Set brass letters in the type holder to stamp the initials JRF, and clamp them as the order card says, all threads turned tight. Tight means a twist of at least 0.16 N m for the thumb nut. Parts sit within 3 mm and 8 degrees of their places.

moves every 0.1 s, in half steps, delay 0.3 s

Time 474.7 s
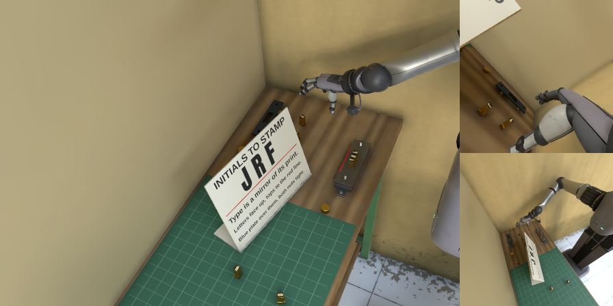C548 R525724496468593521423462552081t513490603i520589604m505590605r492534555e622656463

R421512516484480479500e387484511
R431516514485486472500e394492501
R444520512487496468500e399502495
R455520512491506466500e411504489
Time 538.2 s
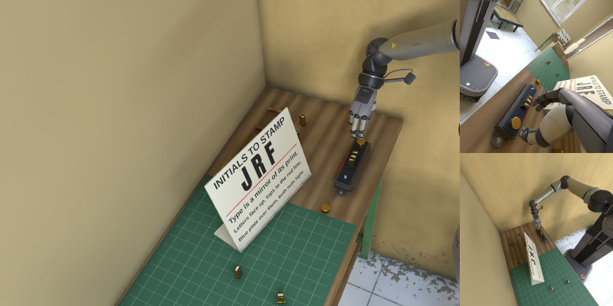C548 R554729470500600500443500418041t512514604i520567605m505567605r492534554e613649449

hold
hold
hold
R500500500500482500500t500498501i500502501m500502500
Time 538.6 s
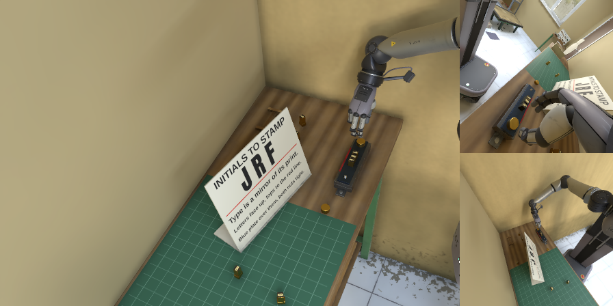C548 R554728470500600500443500418040t512513604i520566605m505565605r492534555e613649449

R503500501500462500500
R504500500500436500500i500501500m500502500
R507500501502416499500
R507500501502398499500
R510500502500388500500
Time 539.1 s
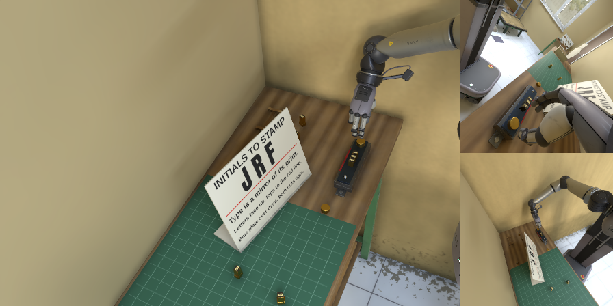C548 R554729471500600500452500412043t512512605i520568606m505567605r492534555e611650450

R510502502499384498500
R510502502499382498500
R510500502500382500500
R510500502500380500500
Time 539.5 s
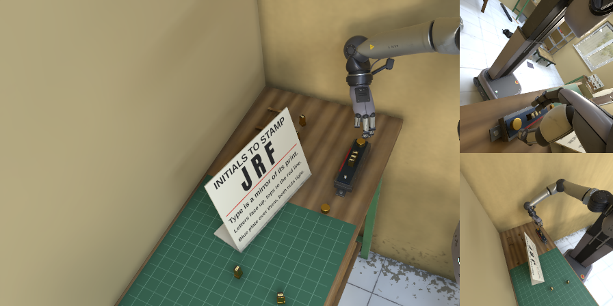C548 R555729471500600500510500400044t512511605i520567605m505567605r492534555e602653453

R510500502500382500500
R510500502502382499500
R509500500502382499500
R511502499500382500500
